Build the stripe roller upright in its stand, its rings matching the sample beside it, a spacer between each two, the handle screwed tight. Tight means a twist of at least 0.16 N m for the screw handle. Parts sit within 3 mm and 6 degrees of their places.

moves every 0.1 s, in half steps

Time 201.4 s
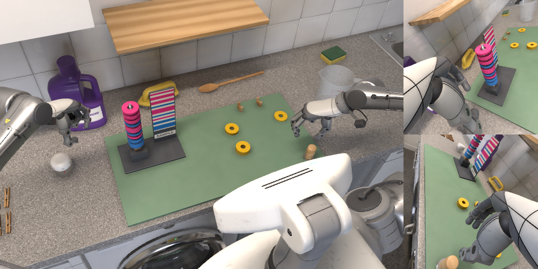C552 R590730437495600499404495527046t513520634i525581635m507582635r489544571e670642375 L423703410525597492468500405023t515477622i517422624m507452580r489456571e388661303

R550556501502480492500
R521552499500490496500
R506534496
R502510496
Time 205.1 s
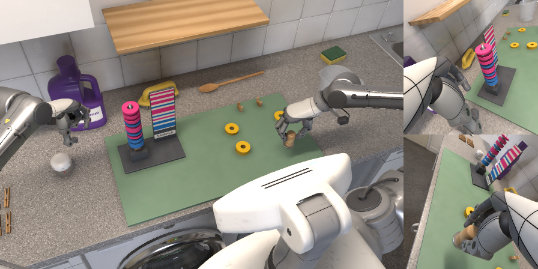C552 R575731436501600500400501505022t516533634i526570635m506571635r489545562e664649387 L423704410525597492468500405023t515477622i517422624m507452580r489456571e388661304

R400452491501488503500t502525491r500501498e456514557
R399454490502488501500t502526491e450512560
R398454492500488500500t502526491r500502499e442512563
R398454492499488502500t502526490
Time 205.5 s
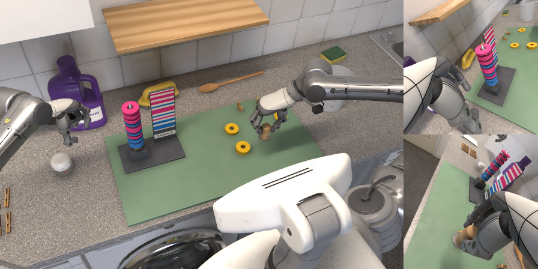C552 R554721435501600500400501496021t516533634i526570635m507571635r489546560e654651399 L423703410525597492468500405023t515477622i517422624m507452580r489456571e388661303

R398454492501488503500t502526490
R398454492501488503500t502526490
R400454491500488500500t502525491
R400452491500488500500t502525491e411496553
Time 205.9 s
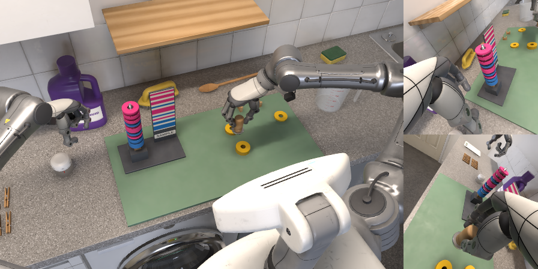C552 R532712434500600500401500487021t516533634i526570635m507571636r489547560e639653411 L423703410525597492468500405023t515477622i517422624m507452580r489456571e388661303

R400454493502488501500t501518494i498491497m500490496
R400454493501488503500t501519494
R400454491501488503500t501519494
R400454491502488501500t501522493i499489497m500488496
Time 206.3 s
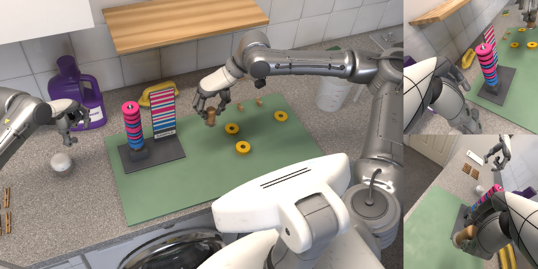C552 R513704433500600500402500479022t516533634i525570635m507571636r489547560e619652420 L423703410525597492468500405023t515477622i517422624m507452580r489456571e388661303

R400452493502488501500t502525491i499488496m499487495e392488527
R400452491501488503500t502526490i498487496m499487494e391484520
R402454492501488503500t502526490
R402454492502488501500t502526490
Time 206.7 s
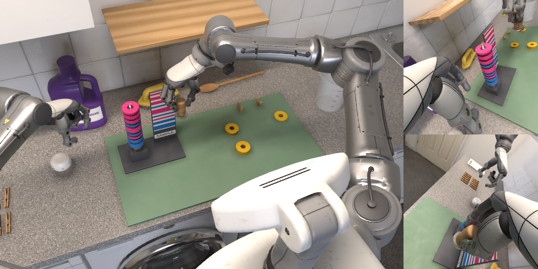C552 R491694432500600500404500470021t516533634i526570635m506571635r489547560e597649425 L423704410525597492468500405023t515477622i517422624m507452580r489456571e388661303

R401454494502488501500t501525491
R401456493502488501500t501525491
R400468502501488503500t501525491e379492485
R401482509501490503500t501525491m500487495
